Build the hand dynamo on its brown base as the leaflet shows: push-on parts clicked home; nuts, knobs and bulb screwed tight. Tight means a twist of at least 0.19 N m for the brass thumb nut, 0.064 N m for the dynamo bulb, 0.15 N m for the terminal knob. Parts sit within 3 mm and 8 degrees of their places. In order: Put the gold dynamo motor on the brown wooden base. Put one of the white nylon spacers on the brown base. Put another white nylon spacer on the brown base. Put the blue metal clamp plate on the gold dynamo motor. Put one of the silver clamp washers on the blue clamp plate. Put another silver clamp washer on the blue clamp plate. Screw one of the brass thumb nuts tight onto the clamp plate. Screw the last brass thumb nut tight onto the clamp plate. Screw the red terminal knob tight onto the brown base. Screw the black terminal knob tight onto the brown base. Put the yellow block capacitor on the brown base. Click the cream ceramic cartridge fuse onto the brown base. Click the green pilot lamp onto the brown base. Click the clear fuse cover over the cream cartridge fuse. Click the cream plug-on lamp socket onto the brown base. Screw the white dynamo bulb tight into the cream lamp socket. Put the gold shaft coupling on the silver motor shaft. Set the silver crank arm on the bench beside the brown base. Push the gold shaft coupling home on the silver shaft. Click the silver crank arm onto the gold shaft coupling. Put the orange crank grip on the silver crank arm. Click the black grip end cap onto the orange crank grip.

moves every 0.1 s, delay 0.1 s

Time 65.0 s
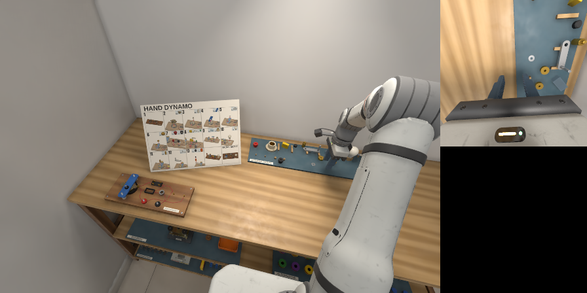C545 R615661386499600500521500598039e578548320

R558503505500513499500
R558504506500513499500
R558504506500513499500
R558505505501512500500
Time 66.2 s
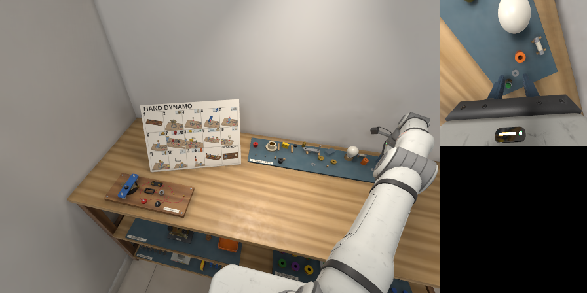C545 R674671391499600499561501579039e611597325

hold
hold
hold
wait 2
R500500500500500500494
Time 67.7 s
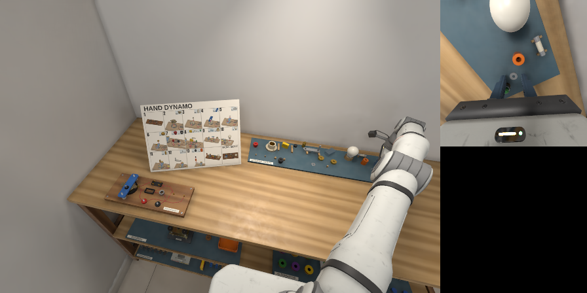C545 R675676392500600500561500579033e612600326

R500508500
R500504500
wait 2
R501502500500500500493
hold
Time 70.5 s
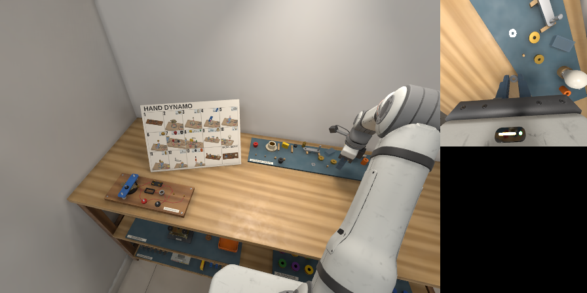C545 R623663384501600500564499577018e585552320

R442495495500501501500
R442496495
R443496495
R443496496500501500500
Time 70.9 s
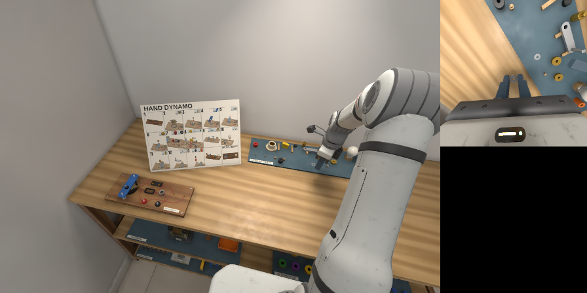C545 R599661382500600500565499576018e572543317

R442496497
R442497498
R442497497500501501500
R442498497
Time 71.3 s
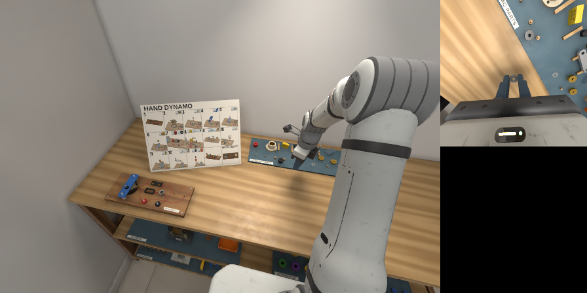C545 R576660381501600500566499575018e560538316

R442498498500501501500
R442498498
R442497498
R442498498500501500500
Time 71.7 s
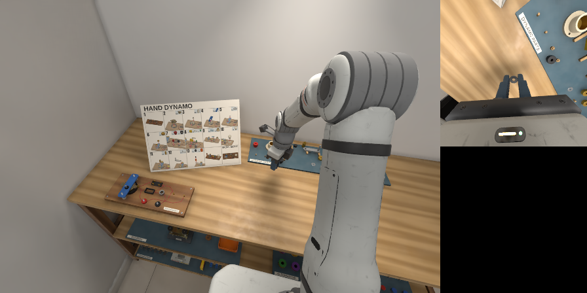C545 R552659380500600500567499575018e549535314

R442498498
R442499499
R443498499500501501500
R443498498
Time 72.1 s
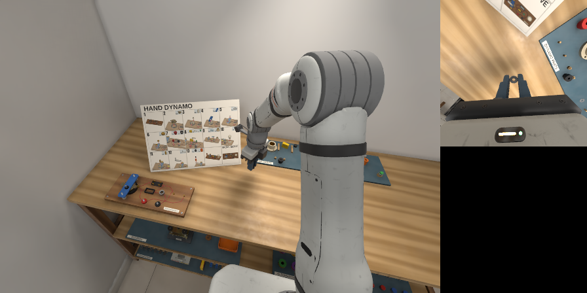C545 R529658379501600501567499574018e537535313

R442498498
R442499498
R442499499500501500500
R442499499
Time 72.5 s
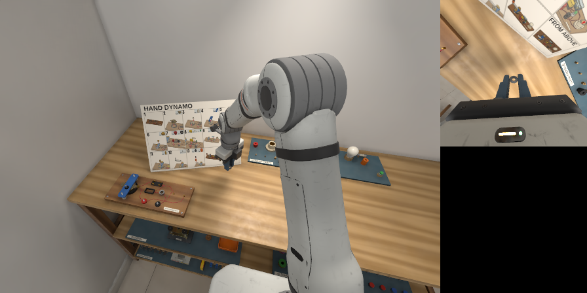C545 R505658379500600501568499573018e526536313

R442499499500501501500
R442499499
R442499499500501501500
R442500499
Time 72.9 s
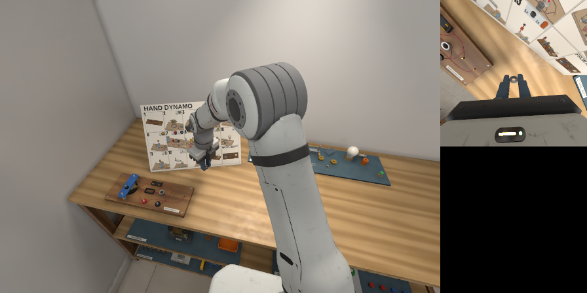C545 R482657378500600500569500572018e515540314

R442500499500501500500
R443500499
R442500499
R442500499500501501500
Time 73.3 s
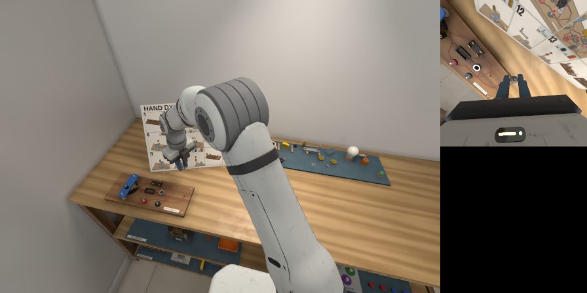C545 R458657378501600500570499571018e503546315

R442501499
R442502499
R442503499
R442504499500501500500
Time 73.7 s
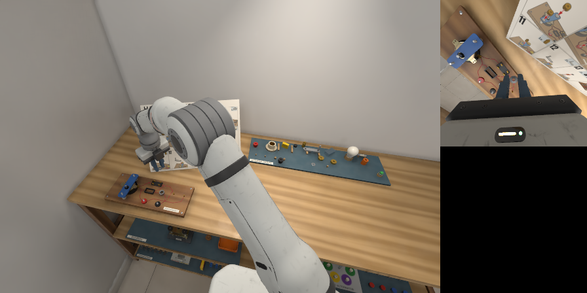C545 R435658378500600500571500571018e491556315

R445507499
R449512499
R459515499
R474516499
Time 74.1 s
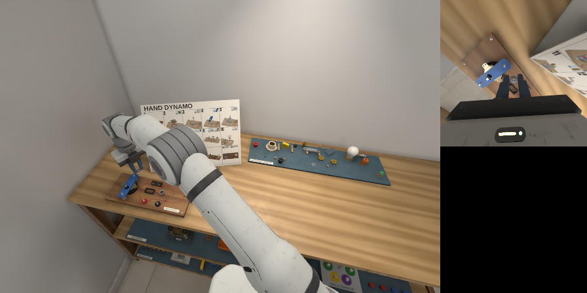C545 R413661377501600500571500570018e478572317

R488512500
R496506500
hold
hold
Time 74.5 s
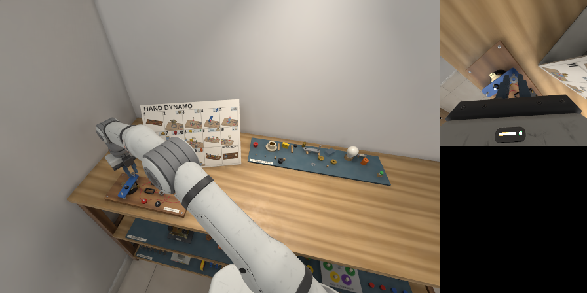C545 R408665377500600500571500570018e473581317

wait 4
R500502501
R499504502
R499505501
R499504500
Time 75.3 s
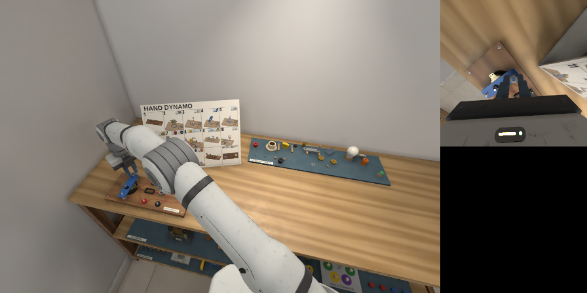C545 R408666378500600500571500570018e473582318

R500504500
R500505500
R500507500
R500508499
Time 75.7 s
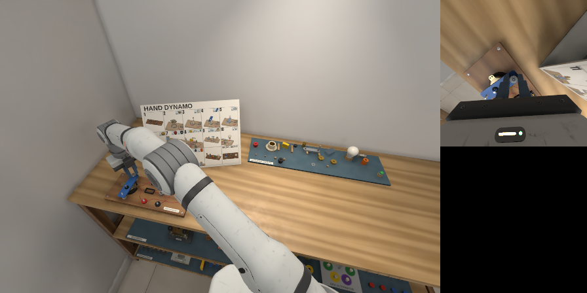C545 R408668378500600500571500570018e473583318

hold
R500502500
hold
hold
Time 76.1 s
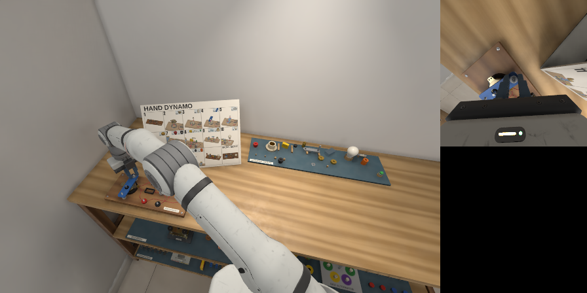C545 R407670378500600500571500570018e473584318

R500500500500501501515
hold
R500500500500500500500
R500500500
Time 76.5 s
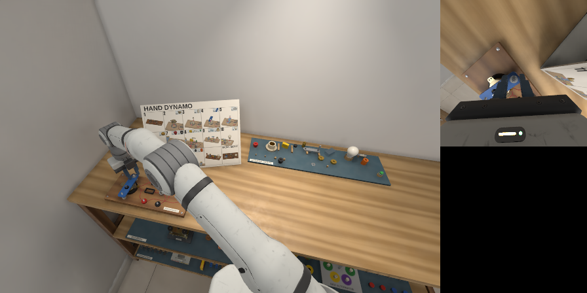C545 R407670378499600500572501569030e473583318

R500498500
R501491500
R505482501
R520476502500502500500
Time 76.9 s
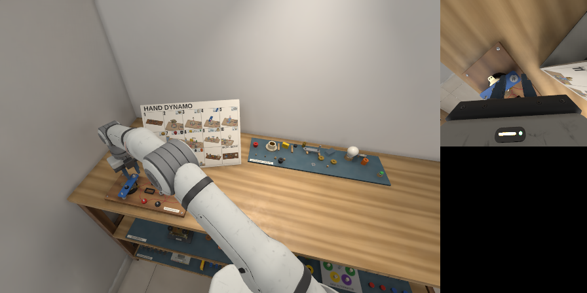C545 R408668378500600500572500570033e473583318

R537476504500504500500
R551483506500505500500
R556490507500505500500
R558495507500505500500
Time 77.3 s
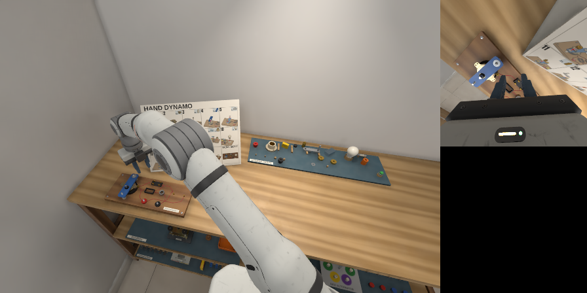C545 R423660380500600500575500566033e481569317

R559497506500505500500
R560498506500505499500
R559499507500505499500
R558500507500506500500
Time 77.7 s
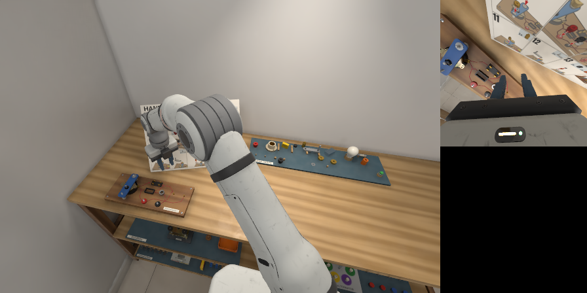C545 R447659382500600500580500561033e494556318

R559500507500506500500
R559500507500505499500
R559500507500505499500
R558501506500505500500
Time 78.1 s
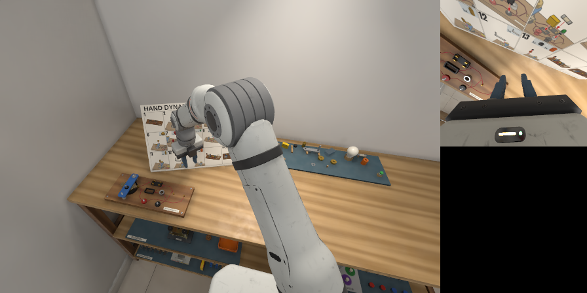C545 R471659385500600501584500554033e506548318

R559501506500505500500
R559501506500505499500
R559501507500506499500
R559501507499506500500
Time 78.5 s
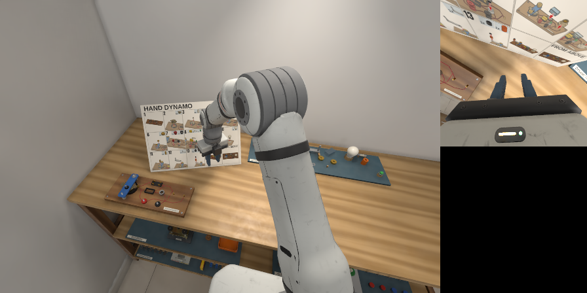C545 R495660387500600501588500548033e518544319

R559501507499506500500
R559501507500505499500
R559501507500505499500
R559501506500505499500
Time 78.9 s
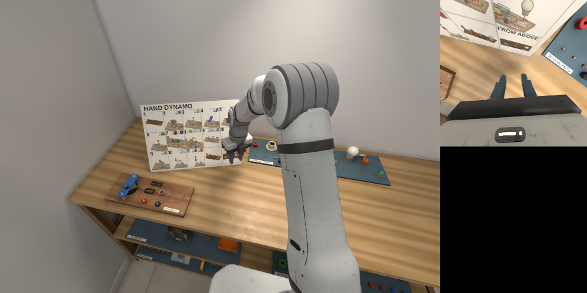C545 R519661390500600500591500541033e530542321

R559502506500505500500
R558502507500505500500
R558502507500506500500
R559502507500506499500
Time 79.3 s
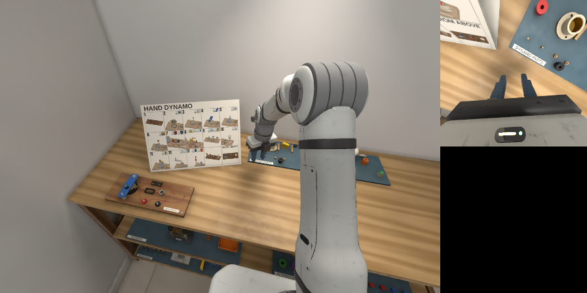C545 R543661393499600500594501534033e542542323

R559502506501505499500
R559502506500505499500
R559503506500505500500
R559503507500505500500
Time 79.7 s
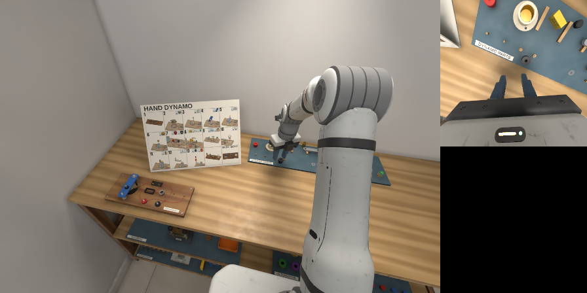C545 R567662396500600500596500527033e554545325

R558504507500506499500
R558504507500506499500
R557507507500505499500
R555510506501505500500
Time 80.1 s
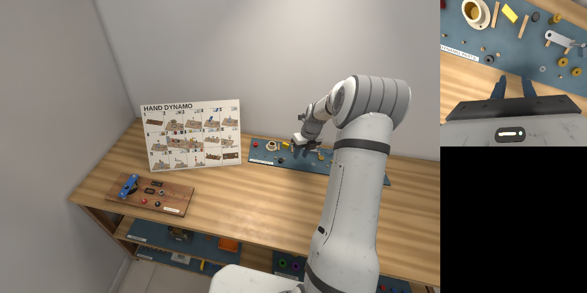C545 R591664398500600500598500519033e566550327

R549513505500504500500
R535515504500503500500
R519516502500502499500
R507510501
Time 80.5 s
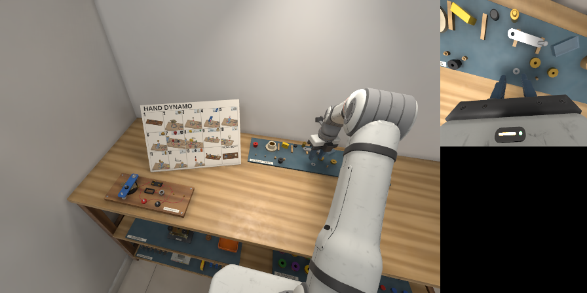C545 R608669400499600500599501514033e576559330

hold
R500500500
hold
hold
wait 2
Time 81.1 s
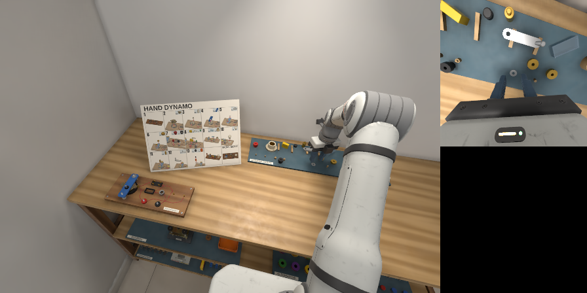C545 R609671400500600500599500514033e578561331

R500504499
R499509499
R499515499
R500516500
R500514500
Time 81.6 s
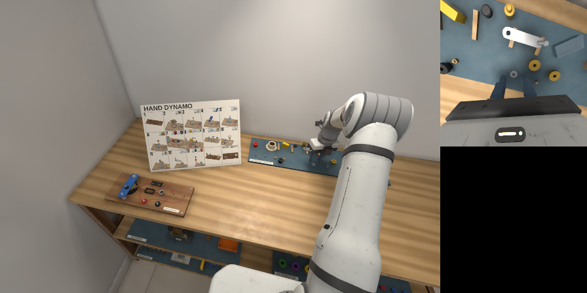C545 R609675400500600500599500514033e578562332

R500511500
R500506500
hold
hold
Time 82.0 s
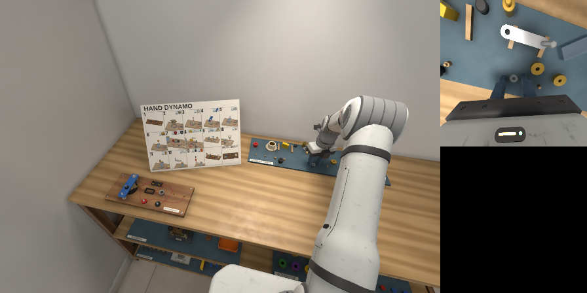C545 R609679400500600500599500514033e579565333

R500501500500500500493
hold
hold
R500501500500500500493
hold
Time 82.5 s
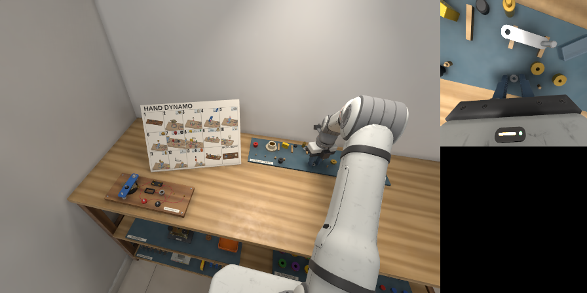C545 R609679400500600500599500514026e579565333

R501501500500500500493
hold
R500501499500500500493
R500497499
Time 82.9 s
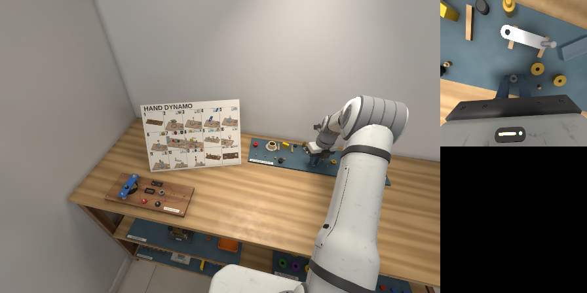C545 R609679400500600500599500514018e579565333

R500488499
R493477499500499500500
R480468496500497500500
R464468492500495500500
